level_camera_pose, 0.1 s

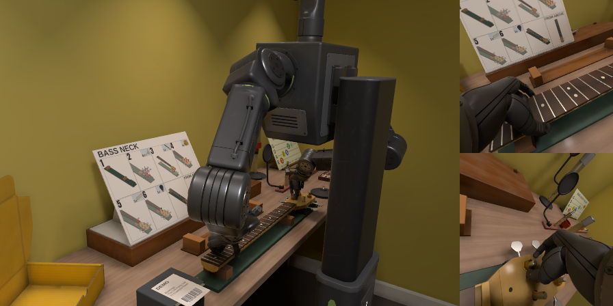R 275 517 1395, -1 100 0, -15 0 99, 14, tips 9 20 105, 13 57 105, 5 37 62, -8 33 56, -18 33 50. L 6 520 940, 24 90 37, 84 0 -55, 34, tips 12 -8 104, 12 -71 105, 5 -38 53, -8 -36 47, -18 -35 43. Base. Camera 525, 1 24 97, 100 -3 0
R569629599499600500485500599014t500500500i500500500m500500500r500500500l500500500 L502630485524590537584500445034t500500500i500500500m500500500r500500500l500500500 B500500500

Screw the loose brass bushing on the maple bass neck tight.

R566629599499600500485500599013t504502499m500500499 L502630485524590536584500445019t503486499i501514499
